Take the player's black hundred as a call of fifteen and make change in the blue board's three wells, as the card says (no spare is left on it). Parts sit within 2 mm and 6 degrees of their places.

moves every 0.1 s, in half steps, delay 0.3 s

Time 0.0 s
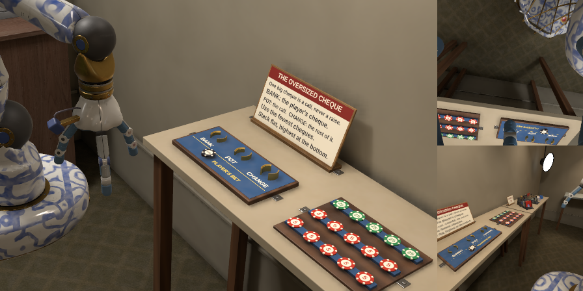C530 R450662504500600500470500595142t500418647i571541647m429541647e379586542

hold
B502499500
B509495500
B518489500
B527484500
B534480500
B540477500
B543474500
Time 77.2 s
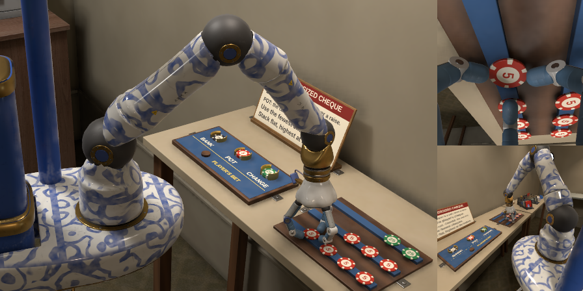C530 R566727539509598481599490494041t500468634i523514632m477513632e507607532

R500474500
R494464516i499498499
R487460541500498500500
R478468569500494500500
R473484589500490500500
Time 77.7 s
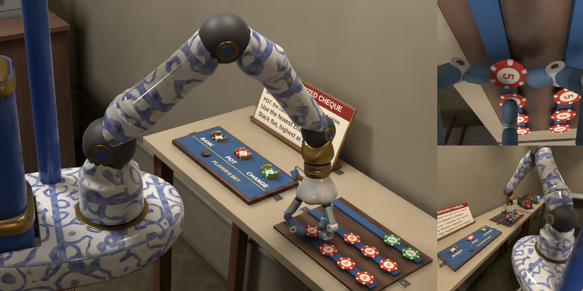C530 R565723539509598481599490494039t500469633i522514632m478513632e506606532

R468494600500488500500
R467498603500488500500e499500540
R467500603501486502500
R468502602501486502500
R467500603500486500500
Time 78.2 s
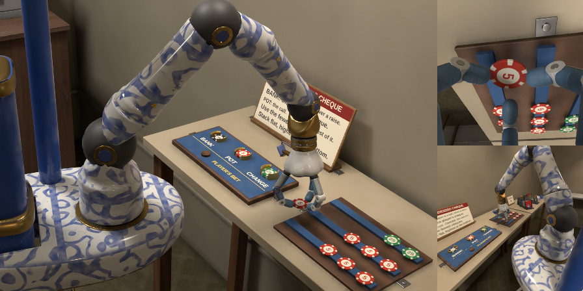C530 R559718560511598482599489501039t500469633i522514632m478513632e501602540

R467500605500484500500
R467500598500484500500
R472500591502486501500
R477500573502488501500
R484502552500488500500e507512519
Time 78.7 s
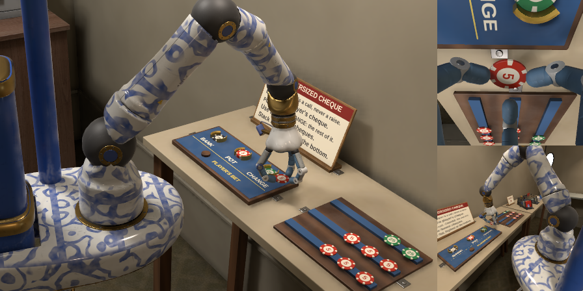C530 R551718587513598483598490514039t500469633i523514632m478513632e501604551

R490504532500490500500e507510510
R496506514
R499506502
R502502499502500499500
hold
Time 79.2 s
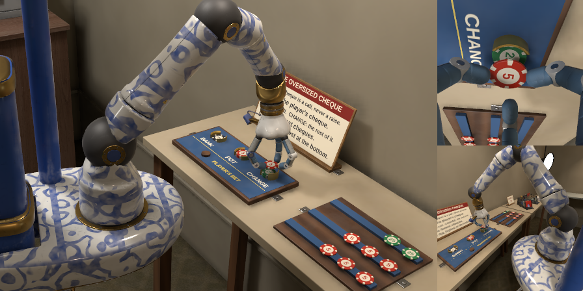C530 R546719602514598484597490524039t500469633i523514632m478513632e502607559

R500500500
hold
R500502500
R500508500
R498514501
R498518501
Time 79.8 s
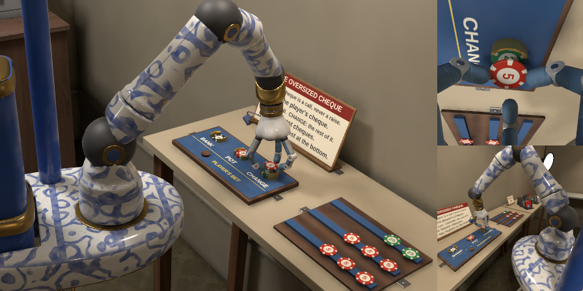C530 R546720602514598485597490524039t500469633i523514632m478513632e503607559

R499516498
R499512498
R500508500
hold
R500502500
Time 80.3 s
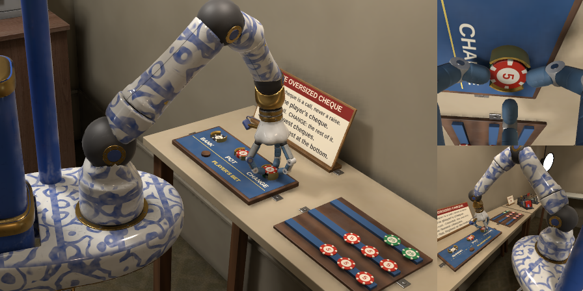C530 R546723602514598485597490524039t500469633i523514632m478513632e504608560

hold
hold
hold
Rt500501500i499499499
Rt500500501i499500500
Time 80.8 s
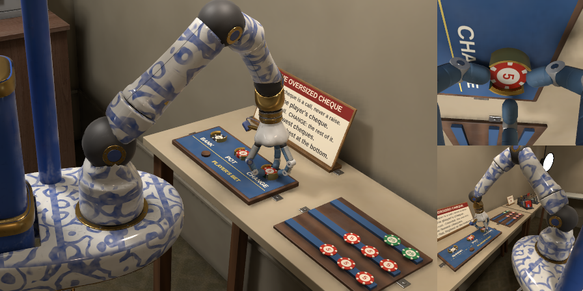C530 R546724602514598485597490524039t500469633i523514632m478513632e504609561

Rt500499501i501500500m499501500
Rt500498503i502501500m498501500
Ri503501500m497502500
Rt500496505i503502500m497502500
Rt500494504
Rt500493504
Rt500494502
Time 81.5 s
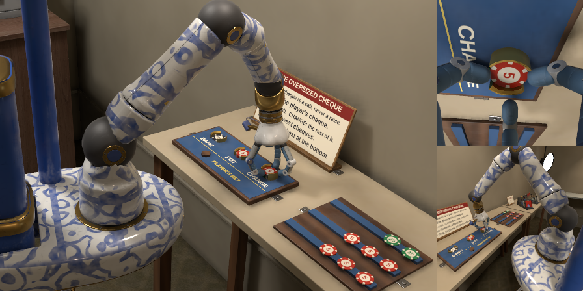C530 R546724602514598485597490524042t500469634i524515632m476514632e504609560

Rt500494502
Rt500498499i501500501m499501501
Rt500503498i503501503m497502503
Rt500503498
R500500500
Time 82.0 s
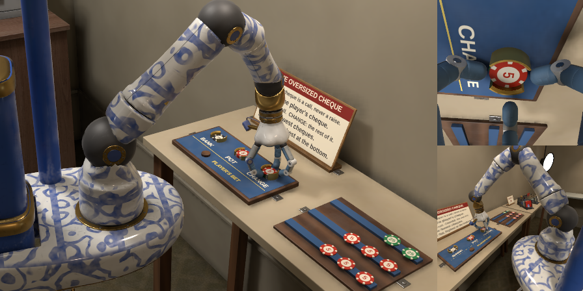C530 R546724602514598485597490524049t500464637i526516632m474515632e504609560

R500492500m498501501
R501480498t500500501i501500500
R510472485
R528472459
R544480436
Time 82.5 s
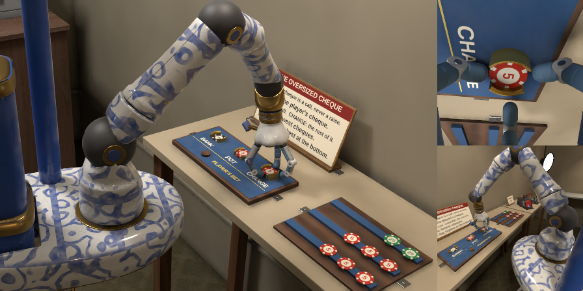C530 R546724602514598485597490524051t500466635i529517635m471517635e504609560

R556490418500498500500
R562496412500496500500
R564498409500494500500
R561500408e516508448
R560500410499496498500e516510448
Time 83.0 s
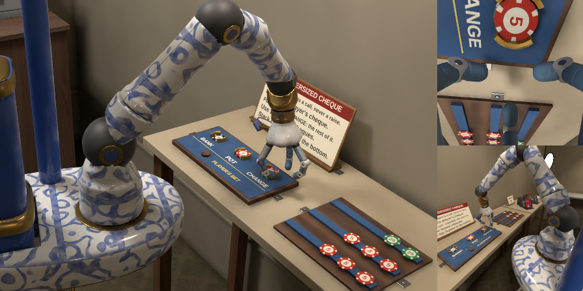C530 R554718590514598485596490525052t500466636i530517635m470517635e504606552

R563500407499494498500
R563500407499494498500
R562500410499494498500
R562500412
R559504415499496498500
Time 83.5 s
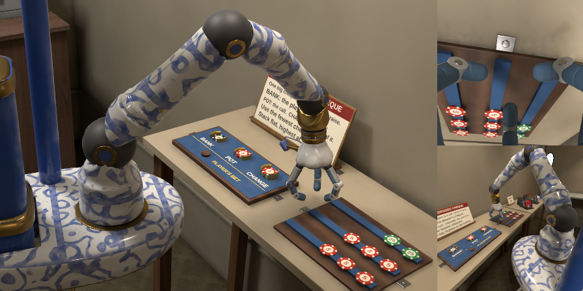C530 R570718566515598486595490529052t500466636i530517635m470517635e508608539

R554512420500496500500
R543516438500494500500
R530518458
R518516474499496498500
R507514490
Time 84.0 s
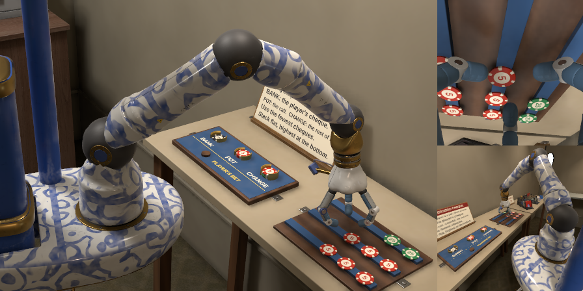C530 R586719543515598487594490533052t500466636i530517635m470517635e513614528

R501508498
hold
hold
hold
R498510501e503504495
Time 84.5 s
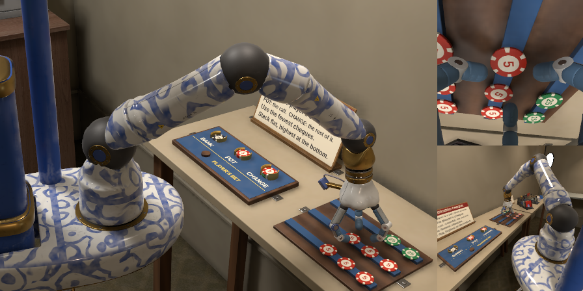C530 R590723537516598487593490536052t500466636i530517635m470517635e516618525

R498518501e507508496
R498518501e506508498
R499512502e504506501
hold
hold
hold
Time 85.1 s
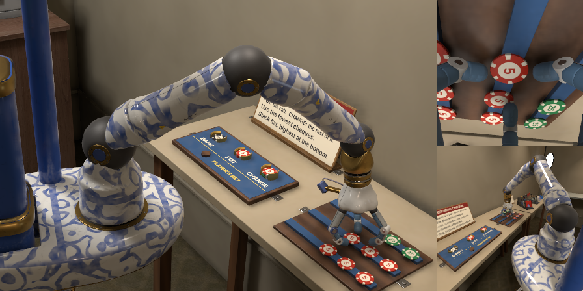C530 R590726537516598487593490536052t500466636i530517635m470517635e517619524

Rt500505497i496498497m505497498
hold
Ri496498498
Ri497498499
Ri496497500m504498500
Ri496497500
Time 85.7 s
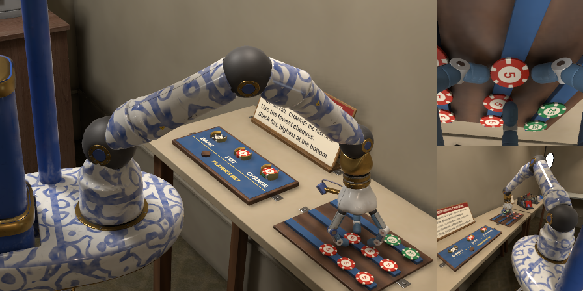C530 R590727538516598487593490536046t500470633i527516633m473516634e517619524

Rt500498501i499499499m502499499
Rt500499500m501499498
Rt500503499i497498499m503498499
Rt500504498m503498499
hold
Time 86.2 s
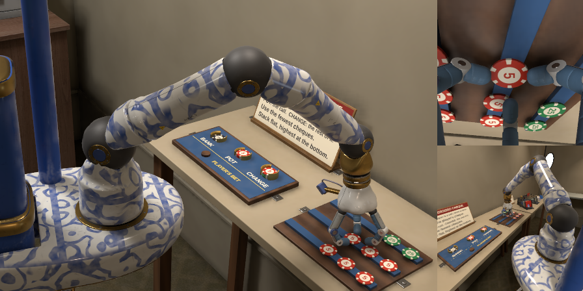C530 R590727538516598487593490536040t500470633i524514633m478513633e517619524

R500496500t500502499i497497499
R500488500i498496499
R500474500
R489464513
R473462539
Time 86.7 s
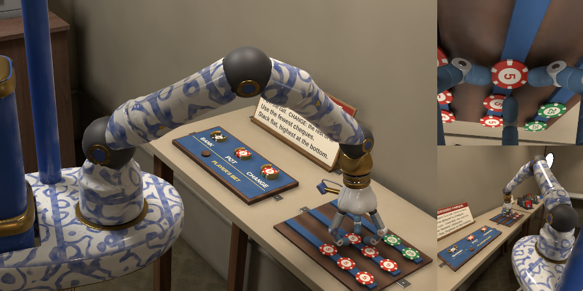C530 R590727538516598487593490536037t500471632i523515633m481511631e517619524

R458470564500504500500
R447484579498508501500
R441494587498508501500
R438498590500508500500e483480544
R436500591501510502500
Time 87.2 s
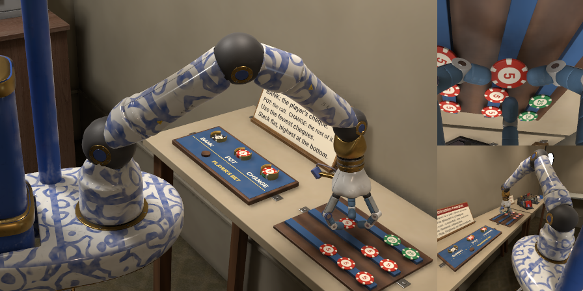C530 R585719545516598487593489535037t500470633i523514633m481511631e512613528

R438500588501510502500
R439500588501510502500
R438500590501512502500
R436500591501512502500
R438500588500510500500
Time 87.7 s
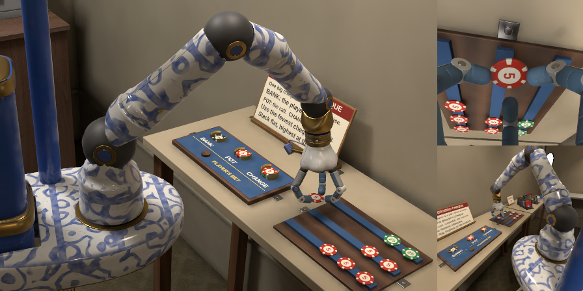C530 R569718567515598485596490527037t500470633i523514633m481511631e507607541

R441500585500510500500e489500543
R445500578501510502500
R456500564501510502500
R465500547500508500500
R480504526500506500500
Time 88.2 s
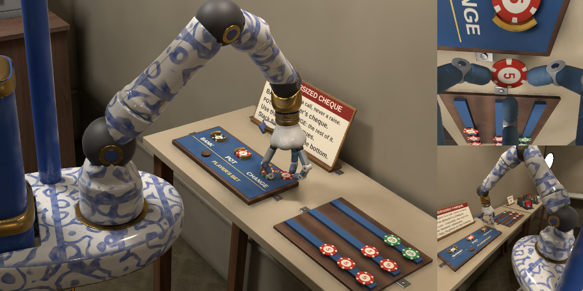C530 R553718591514598483598489518037t500470633i523514633m481511631e503606554

R493508510
hold
R500502500
hold
hold
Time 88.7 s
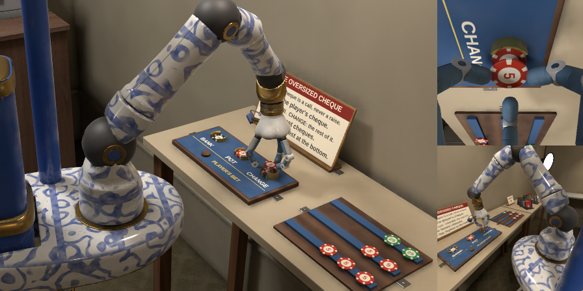C530 R546719601512598482599490511037t500470633i523514633m481511631e502607560

hold
R500504500
R500510500
R500514500
R499516498
R499512498
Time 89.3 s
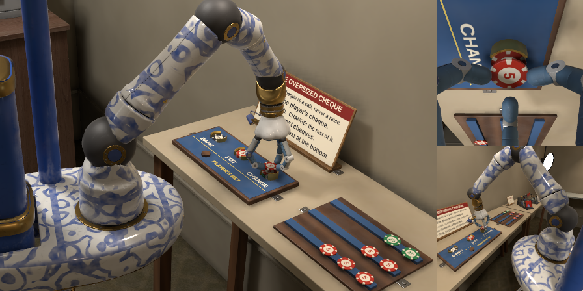C530 R546720602512598483599490511037t500470633i523514633m481511631e503607561

R500508500
hold
hold
hold
hold
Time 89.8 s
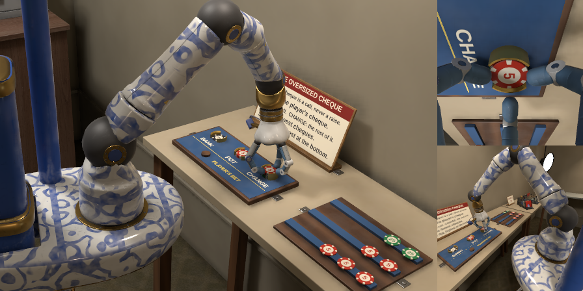C530 R546723601512598483599490511037t500470633i523514633m481511631e504609562

Rt500501500i499498499
Rt500500499i499500500
Rt500499501i501501500m499501500
Rt500498503i502501500m498501500
Ri503501500m497502500
Rt500496505i503501500m497502500
Rt500497503i505503503m492504503
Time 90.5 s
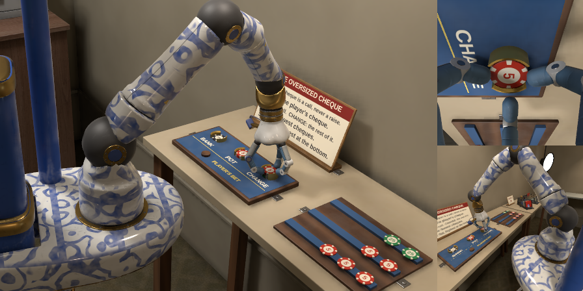C530 R546723601512598483599490511038t500469633i523515633m480512631e504609562

Rt500499499i504502502m493504503
Rm494503503
Rt500500498
Rt500500499i501500500m498501501
hold
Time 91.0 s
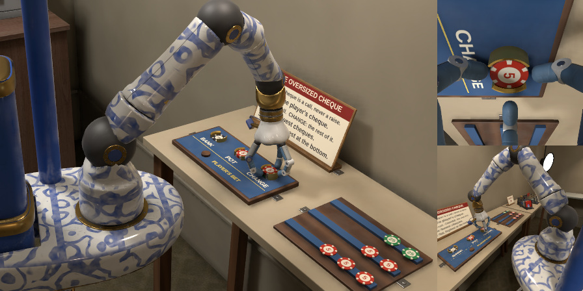C530 R546723601512598483599490511050t500466637i528517635m473516634e504609562

R500494500
R499482498t500499500
R499462496
R496442493
R488430480
R476428459
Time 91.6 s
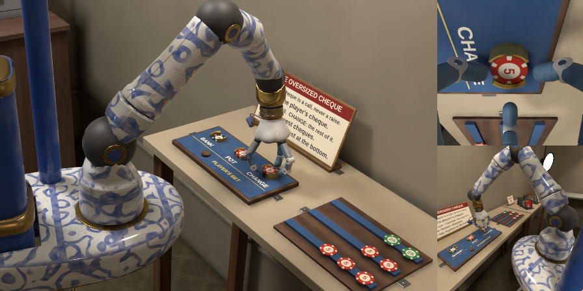C530 R546721601512598483599490512052t500466635i530517635m470517635e503608561

R466434437
R458444425
R457456421
R461466428
R469472440
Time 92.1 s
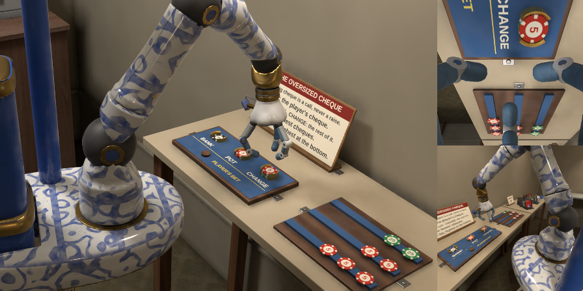C530 R540704591513598483599489512052t500465635i530517635m470517635e492597553

R475480457
R486488473
R495494489
hold
R500500500500500500500
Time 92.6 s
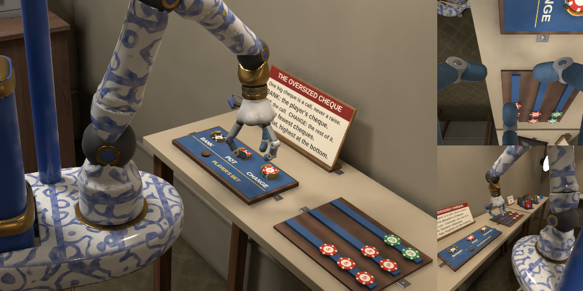C530 R531696576513598483599489511052t500465635i530517635m470517635e474588544

hold
hold
hold
hold
hold
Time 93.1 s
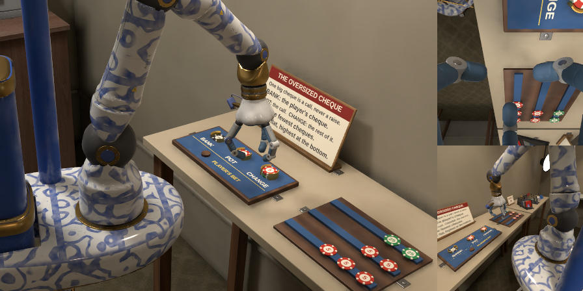C530 R531696575512598483599490511052t500465635i530517635m470517635e472588544

hold
hold
hold
hold
hold
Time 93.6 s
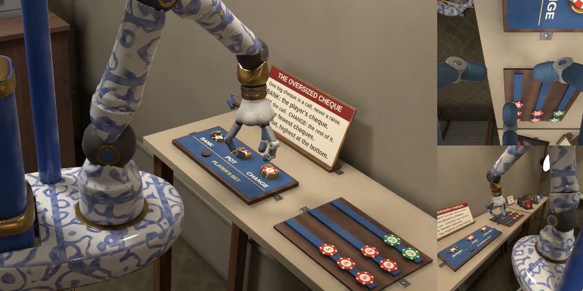C530 R531696575512598483599490511052t500465635i530517635m470517635e472588544

hold
